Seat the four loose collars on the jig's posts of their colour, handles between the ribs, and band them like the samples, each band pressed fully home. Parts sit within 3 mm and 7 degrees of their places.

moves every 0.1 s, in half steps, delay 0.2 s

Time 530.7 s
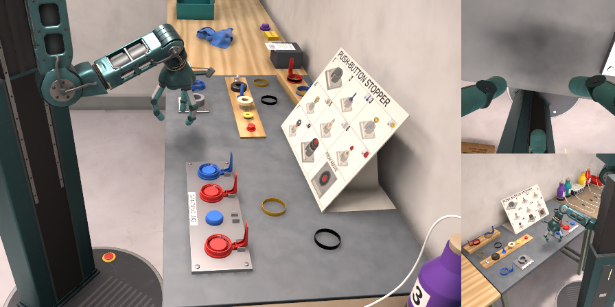C533 R465647523500600500480500402074t500454652i539522652m461522652e406605474

B465498568
B470499561
B474499552
B479500541
B485500530
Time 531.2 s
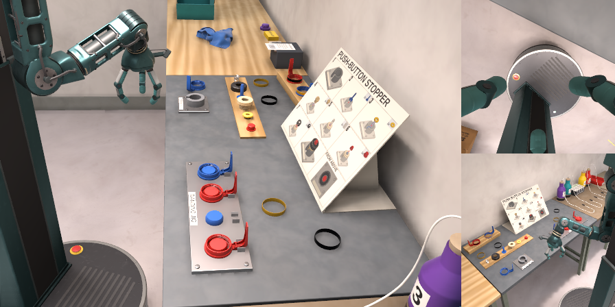C533 R437647546500600499504499400074t500454652i539522652m461522652e391605485

R502500499 B492500518
B499500511
R505500497 B509500511
B520501522
B532501536
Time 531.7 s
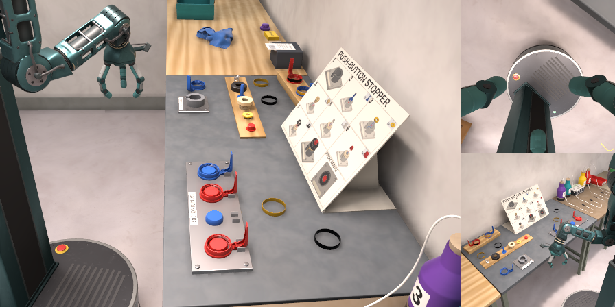C533 R423647554500600499515499401074t500454652i539522652m461522652e384605488

R504502501 B543502547
B552503554
B560504561
B565505565
B569505567
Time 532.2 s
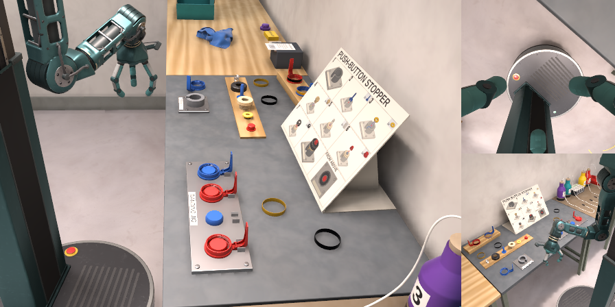C533 R433647558500600500526500403074t500454652i539522652m461522652e402605488

R501500503 B569505567
R501500503 B568505565
B564505562
B559504555
B551504546
